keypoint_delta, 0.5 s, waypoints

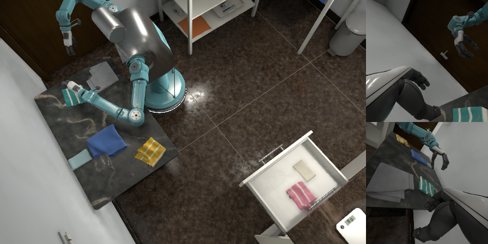R -782 1526 1144, 0 100 0, -7 0 -100, 56, tips 15 12 125, 21 82 125, 4 82 125. L -744 1496 833, -57 75 33, 65 66 -36, 56, tips 15 -11 124, 21 -81 125, 4 -82 125. Base. Camera 2409, -3 93 37, 100 3 0

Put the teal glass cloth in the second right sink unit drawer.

R500500500500501505500501496t500500500m500500500 L500500520506500502514509508t500499500i500500500m500500500 B500500500
